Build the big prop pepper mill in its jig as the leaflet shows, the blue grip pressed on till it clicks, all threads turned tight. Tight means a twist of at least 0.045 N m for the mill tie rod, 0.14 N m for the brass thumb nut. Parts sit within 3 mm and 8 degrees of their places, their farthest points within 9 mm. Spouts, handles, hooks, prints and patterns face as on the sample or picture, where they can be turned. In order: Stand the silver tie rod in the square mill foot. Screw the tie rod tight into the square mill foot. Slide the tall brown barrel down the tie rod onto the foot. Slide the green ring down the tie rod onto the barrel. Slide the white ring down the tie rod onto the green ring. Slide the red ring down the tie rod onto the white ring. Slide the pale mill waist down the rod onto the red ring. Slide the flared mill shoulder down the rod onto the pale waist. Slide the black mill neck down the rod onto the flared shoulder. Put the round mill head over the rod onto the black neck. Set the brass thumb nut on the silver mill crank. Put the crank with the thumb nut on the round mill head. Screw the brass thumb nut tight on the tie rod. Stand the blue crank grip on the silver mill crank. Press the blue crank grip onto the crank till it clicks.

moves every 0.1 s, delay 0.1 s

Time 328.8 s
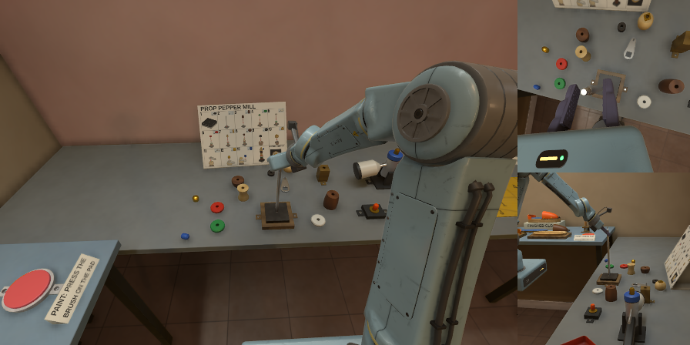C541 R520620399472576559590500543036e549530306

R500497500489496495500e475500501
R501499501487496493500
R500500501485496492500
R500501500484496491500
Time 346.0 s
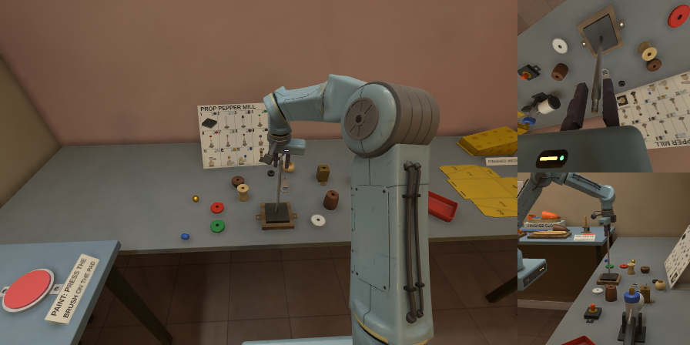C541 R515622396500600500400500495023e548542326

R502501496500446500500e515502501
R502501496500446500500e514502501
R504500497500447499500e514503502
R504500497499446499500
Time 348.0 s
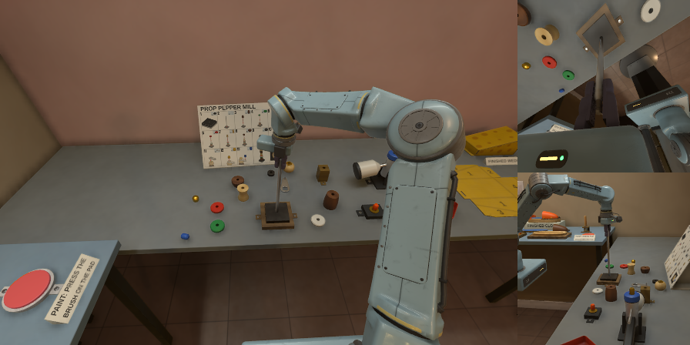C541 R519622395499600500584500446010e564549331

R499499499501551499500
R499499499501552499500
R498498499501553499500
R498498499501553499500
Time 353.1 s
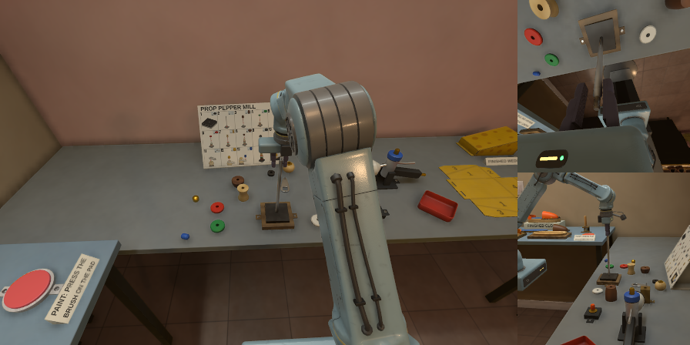C541 R520622396500600500598500518024e524540319

R501500504500450500500
R498501504500445499500
R496501503500443499500
R496500503500442499500
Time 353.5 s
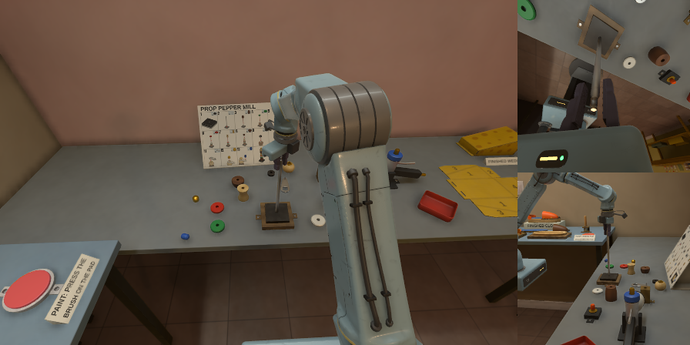C541 R519622398500600500556500583024e529541321

R495500502499443499500
R495500501499443499500
R495501499499443500500
R495500498500442500500
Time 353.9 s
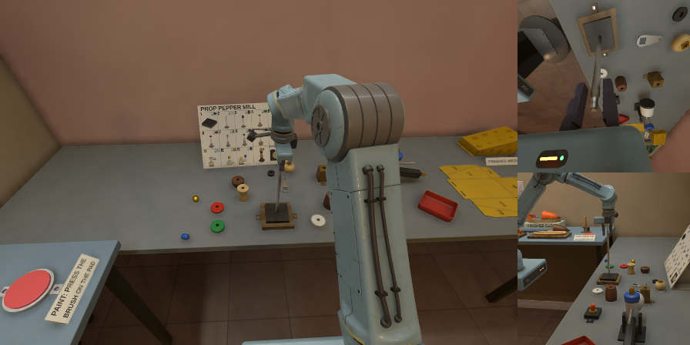C541 R517622398500600500475500597024e534541323

R495500497500442500500e515501502
R496500497500444499500e515501502
R498501496499443499500
R498501495499444499500
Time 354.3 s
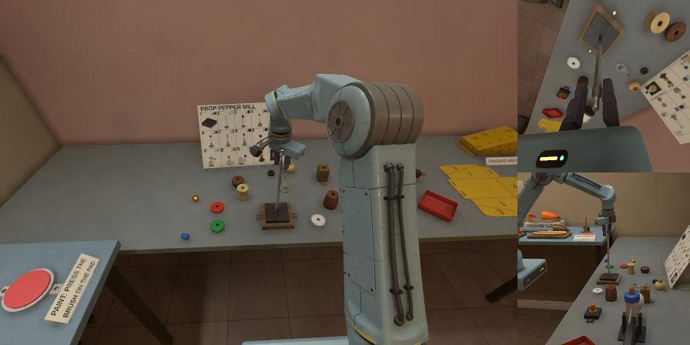C541 R515622397500600500410500544024e540541324

R499501495500443500500
R500500495500444500500
R501500495499445499500
R501500496499445499500
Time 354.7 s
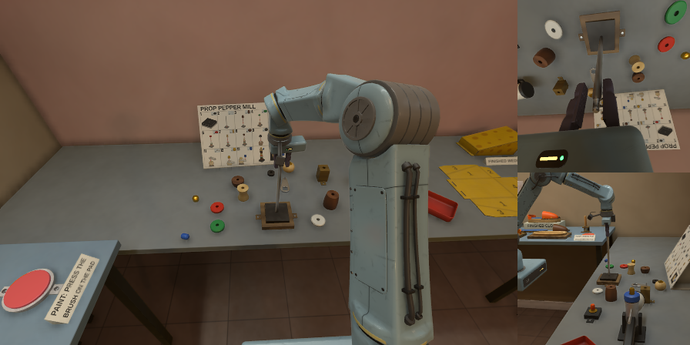C541 R515622395500600500407500464024e545541324

R503501496500445500500
R504501497500446500500e518502502
R504500497499446500500
R504500499499447500500
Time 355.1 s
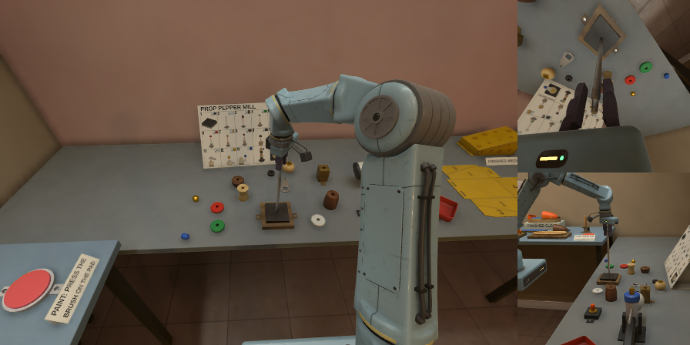C541 R517622393500600500463500407024e552542325

R504500499500448500500
R504501501500448500500
R504501503499448499500
R502500504499458499476
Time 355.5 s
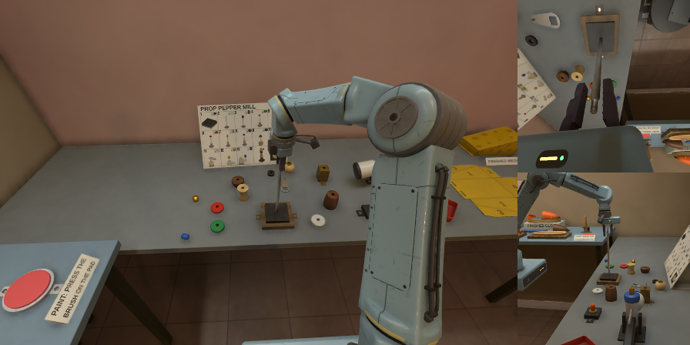C541 R518622394500600500540500408024e557544327

R500500503500479500500
R499500502500505501500
R498500500500530501500e496498499
R498499499501547500500
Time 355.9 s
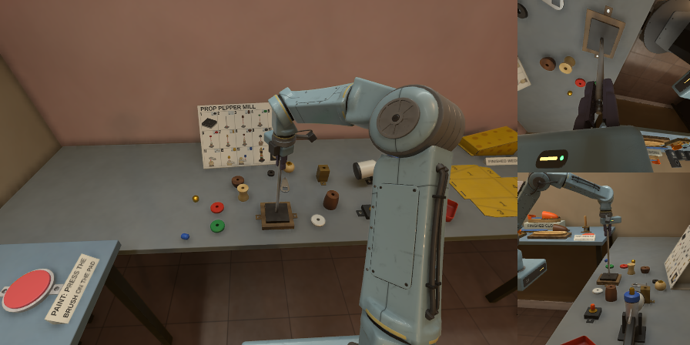C541 R518622395500600500539500408011e557545327

R498499499501554500500
R497499500500555500500
R497499501501553500500
R498499501501553500500
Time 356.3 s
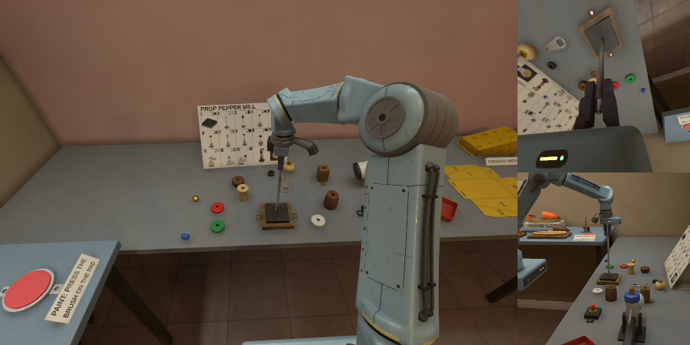C541 R517623395500600500461500408010e551543325

R498499502501553500500
R499499502501555500500e490498497
R499499503501555500500
R500499503501556500500
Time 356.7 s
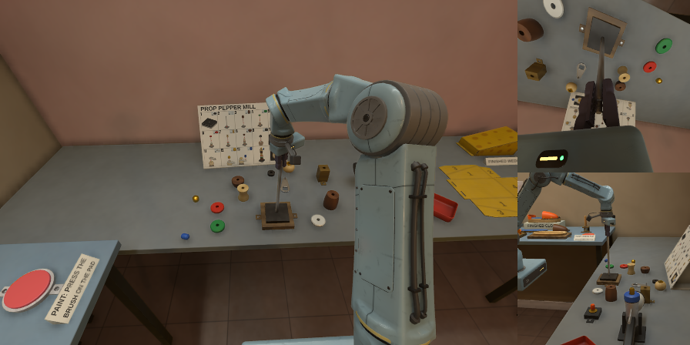C541 R516622395499600500407499464010e546541324

R500499503501557500500
R501499502501557500500
R501499502500557500500
R501499502500556500500
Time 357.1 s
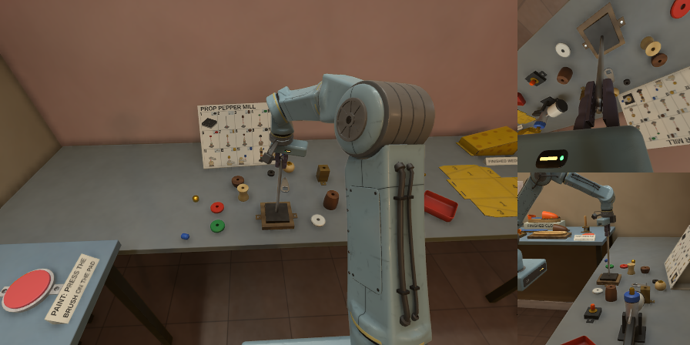C541 R516622396499600500411499546010e540541323

R502499502500556500500
R503499501500557500500
R503499501500557500500
R502499501500556501500
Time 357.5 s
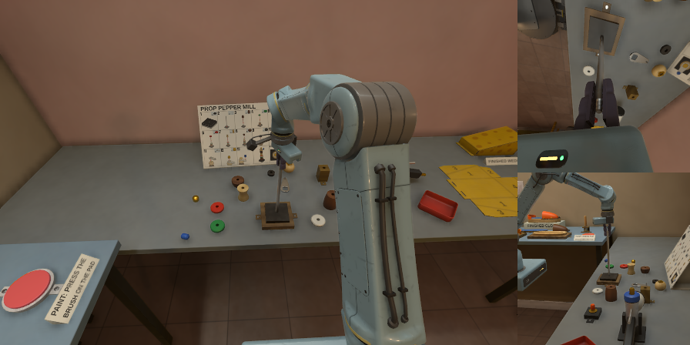C541 R517622397500600500474500597010e534540322

R502499500500556501500e491499497
R503499499501556501500
R503499499501557500500
R502499498500557500500
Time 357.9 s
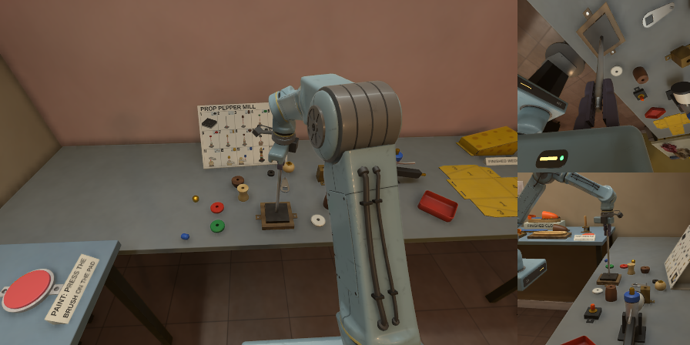C541 R518623397500600500554500584010e529540321

R501499498500556501500
R502499498501556501500
R501499498501555500500
R500499499500538500500
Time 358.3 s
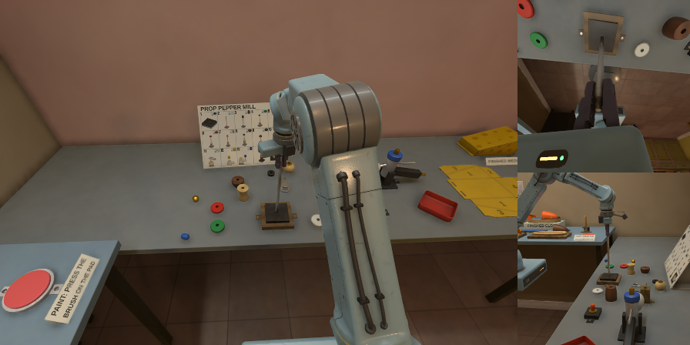C541 R519623396500600500599500516010e523540319

R500499499500515500500
R501499500
hold
R501499500500501500500
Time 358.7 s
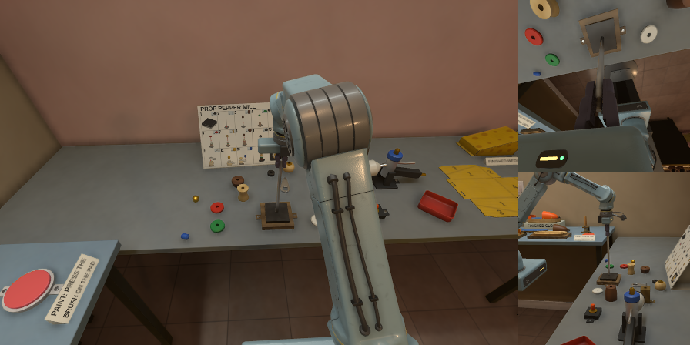C541 R519622396500600500600500503010e522541319

R500499500500503500500
R500499500500505500500
R500499500500504500500
hold
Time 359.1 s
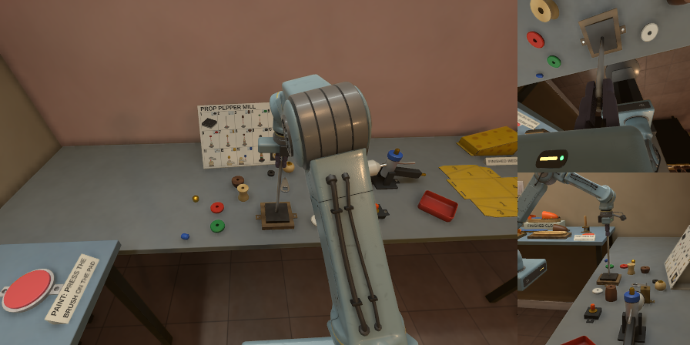C541 R519622396500600500600500498010e522541319

hold
R500499500500500500520
hold
hold
hold
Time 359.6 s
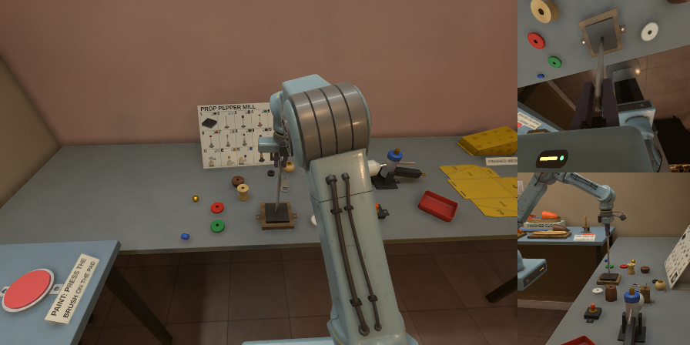C541 R519622396500600500600500498025e522541319

hold
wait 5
R500501500
hold
hold
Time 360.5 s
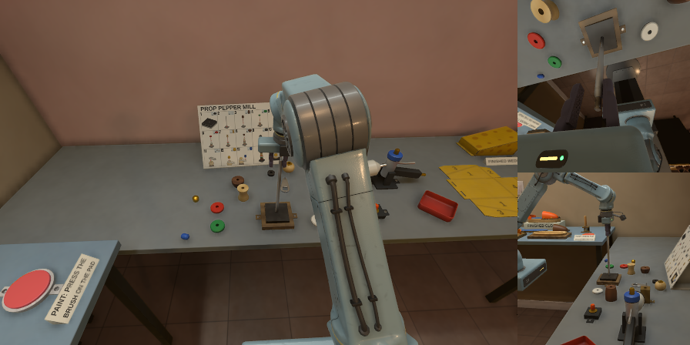C541 R519622396500600500600500498030e522541319

hold
R501489499
R503477499500500500540
R503471500500500500540
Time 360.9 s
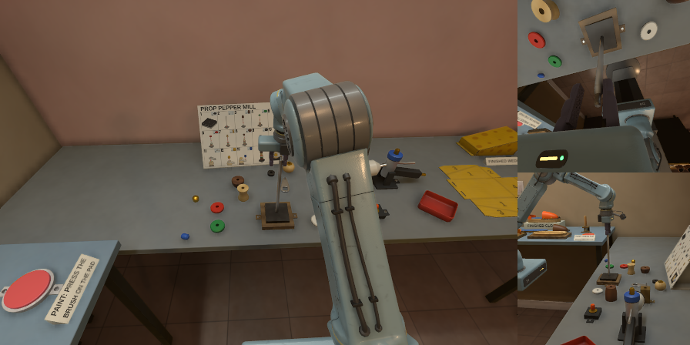C541 R519618396500600500600500498031e522539317

R503476502500500500540
R509488508502500500500
R519501514505500499500e510502506
R529515522510501499500
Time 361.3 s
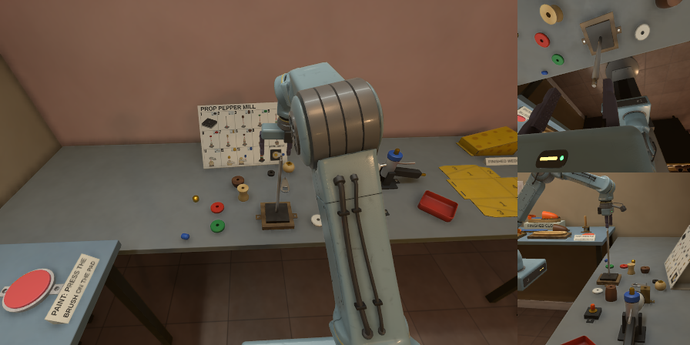C541 R524612399500600503600500498071e525539318

R535524526515500500500
R537530525517500500500
R537533523518500500500
R537536519519499500500
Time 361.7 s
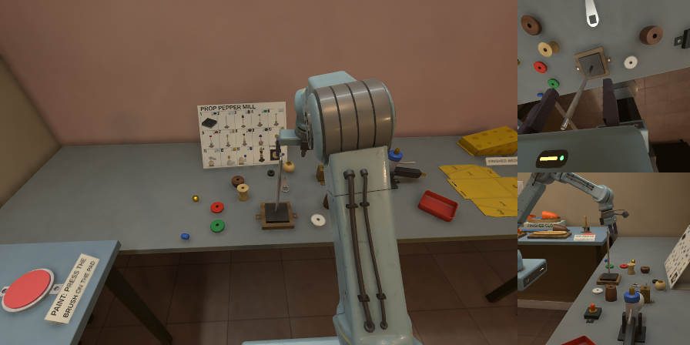C541 R539624409500597526600500498071e531540321

R536537513519499499500
R533535507517499499500
R529532503515499500500e532504508
R526527500513499500500e538504507
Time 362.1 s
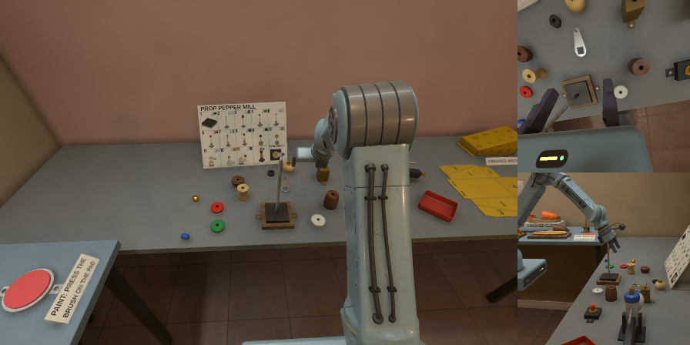C541 R553639413500587549600501499071e542542325

R521522497510500499500
R517517496508500499500
R515516496507499500500
R516516496507499500500
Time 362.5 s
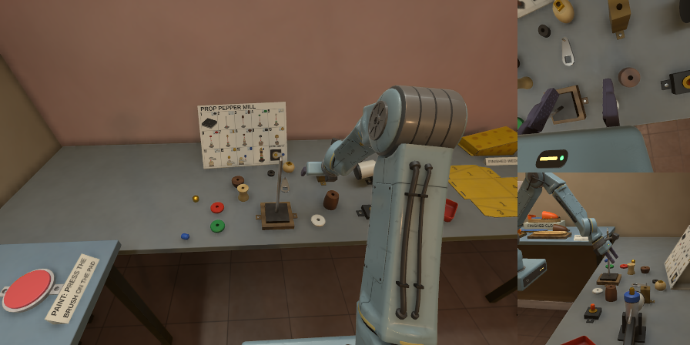C541 R561647412500580560600500500071e561544326

R517516495508499500500
R518517493509499500500e561521496
R520518492509499500500
R522520491510498500500
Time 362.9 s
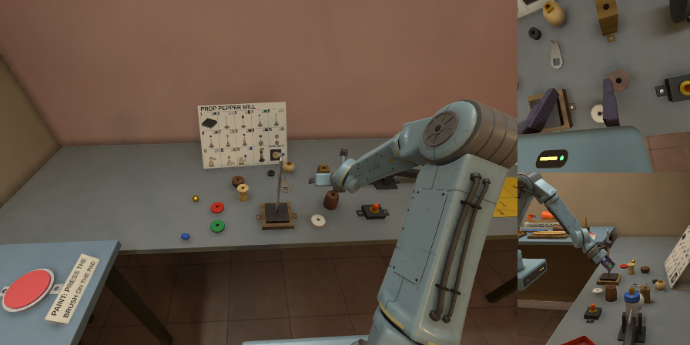C541 R569654409500572570600500500071e585553325

R525522489512498500500
R531525488514498500500
R524520492510499500500
R512514497
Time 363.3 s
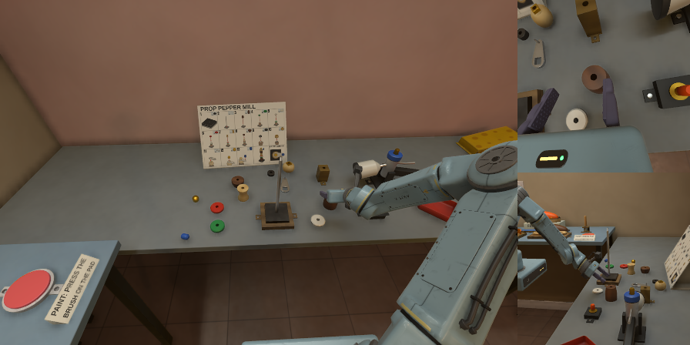C541 R580663405498558581600500502071e609569320

R504507499501500500500
R503503500
hold
hold
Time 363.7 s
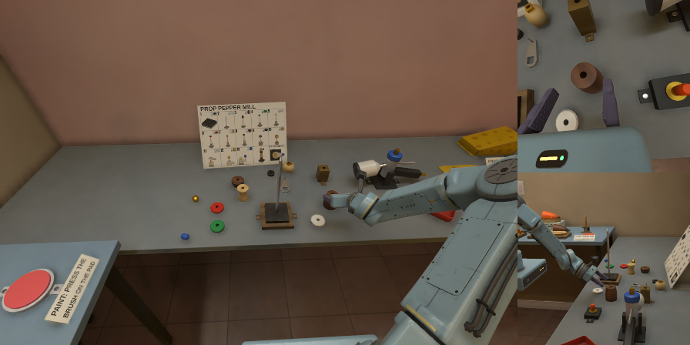C541 R582664405498557582600500502071e611571320

hold
hold
hold
R499507504
R499515508
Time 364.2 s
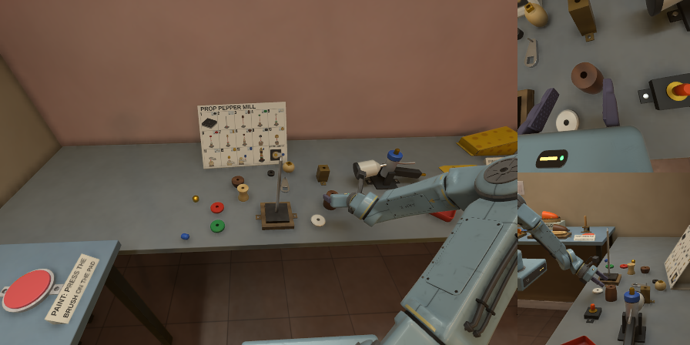C541 R582665405499557582600500502071e611572321

R499520511
R499521511
R499521511500499500500
R499521511
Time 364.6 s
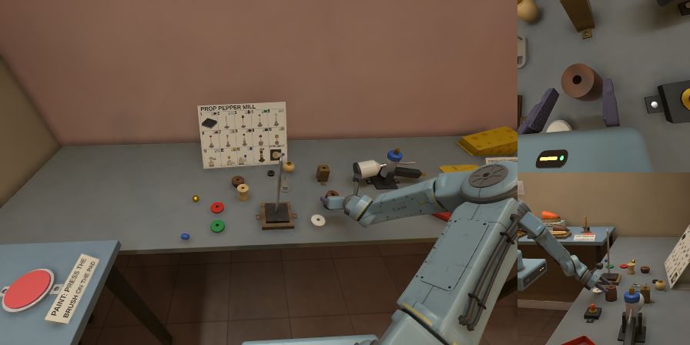C541 R581674410498558582600500502071e612581326

R498518510
R496514508500500500460
R498507504500500500460
R499502500500500500460
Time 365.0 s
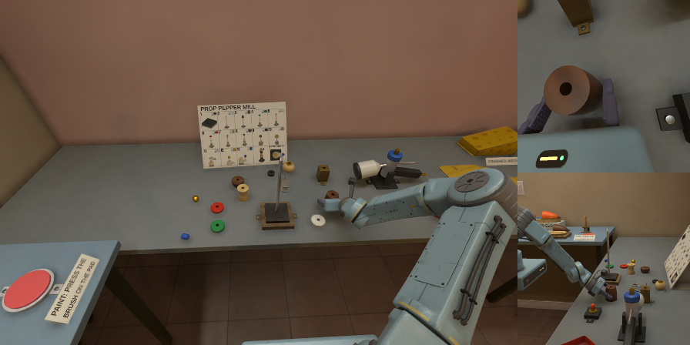C541 R580681413498558582600500503063e612588330

R499500499500500500460
R499500500500500500490
R500500500500500500490
R500500500500500500490
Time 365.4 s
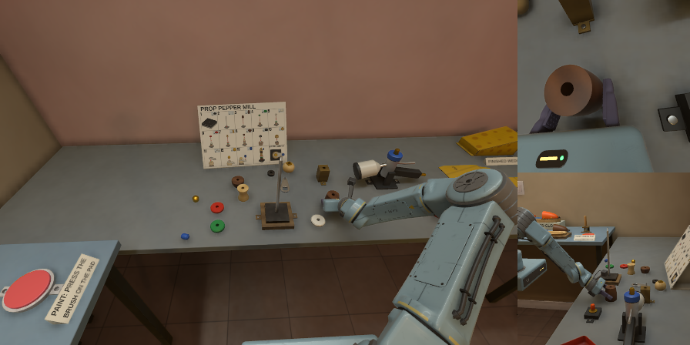C541 R580681413498558582600500503054e612588330

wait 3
R498487501
R494473501500499500500e490475496
R485461501500497500500e483463494
R478456502500495500500e479460493
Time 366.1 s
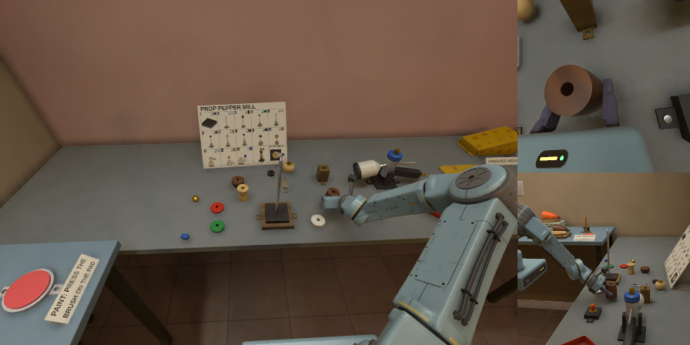C541 R578673413497558582600500504054e608578328

R473453503500495500500
R472453502500495500500
R470454502500494500500
R470455501500494500500
